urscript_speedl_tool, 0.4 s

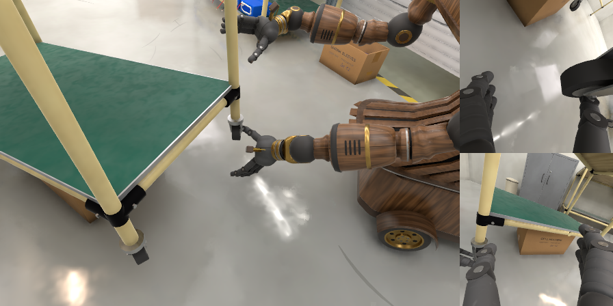R 50 363 842, -81 13 -58, -58 -38 72, 126, tips 0 -75 145, 23 74 147, 0 74 147, -23 74 147. L 72 624 612, -65 58 49, 3 -63 78, 126, tips 0 79 143, 23 -74 146, 0 -74 147, -23 -74 147. Camera 743, 4 72 69, 100 -6 0

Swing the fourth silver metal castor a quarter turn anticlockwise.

speedl(in_tool([0.000, 0.000, 0.000, 0.00, 0.00, 0.00]), a=5) # right
rq_move(0) # right
set_thumb([0.000, 0.000, 0.000]) # right
set_index([0.000, 0.000, 0.000]) # right
set_middle([0.000, 0.000, 0.000]) # right
set_ring([0.000, 0.000, 0.000]) # right
speedl(in_tool([0.011, -0.006, 0.031, 0.00, 0.14, -0.16]), a=5) # left
rq_move(17) # left
set_thumb([0.000, -0.007, 0.002]) # left
set_index([0.000, 0.000, 0.000]) # left
set_middle([0.000, 0.000, 0.000]) # left
set_ring([0.000, 0.000, 0.000]) # left
